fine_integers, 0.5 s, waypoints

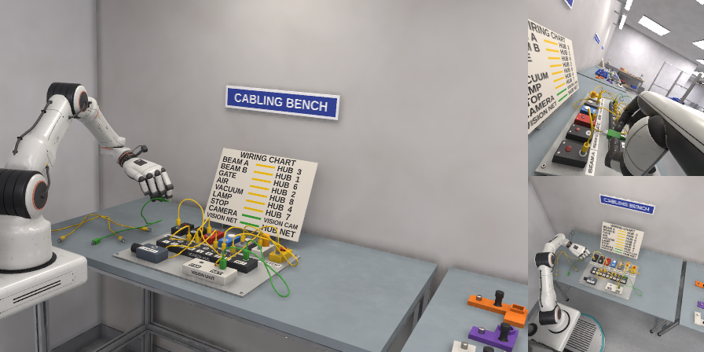R 683 58 140, 15 -39 -91, -22 -91 35, 2, tips 25 49 154, 26 81 157, 9 64 89, -14 62 79, -31 59 72. Base. Camera -714 -1129 671, 85 48 -22, 50 -87 6
68254,5800,13977,27334,-2615,2729,178,2528,4948,15439,2569,8090,15658,940,6423,8858,-1435,6168,7904,-3119,5916,7206,0,0,0

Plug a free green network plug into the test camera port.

62188,2307,15977,25698,3845,-1224,0,2813,7241,14237,3070,5890,14261,942,6429,8842,-1502,6181,7791,-3068,5946,7195,23,15,1
